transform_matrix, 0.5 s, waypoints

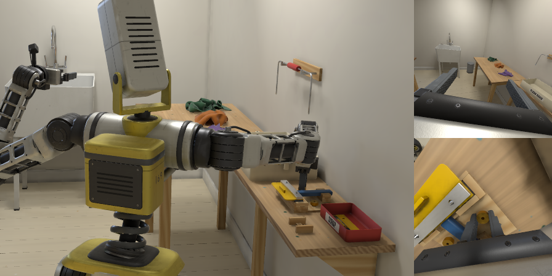R 582 -377 847, 0 0 -100, 100 -2 0, 25. L 372 442 1212, 99 10 -7, 10 -99 -6, 110. Base. Camera -1228 -519 1495, 93 25 -26, 27 -96 4
right matrix: 0.021 1.000 0.001 0.582 1.000 -0.021 0.001 -0.377 0.001 0.001 -1.000 0.847; gripper: 0.025
left matrix: 0.075 0.097 0.992 0.372 -0.053 -0.994 0.101 0.442 0.996 -0.060 -0.070 1.212; gripper: 0.110
base: 0.000 0.000 0.000

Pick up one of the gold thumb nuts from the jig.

right matrix: -0.802 0.597 0.001 0.577 0.597 0.802 0.003 -0.364 0.001 0.004 -1.000 0.899; gripper: 0.000
left matrix: 0.075 0.097 0.992 0.372 -0.052 -0.994 0.101 0.442 0.996 -0.060 -0.069 1.212
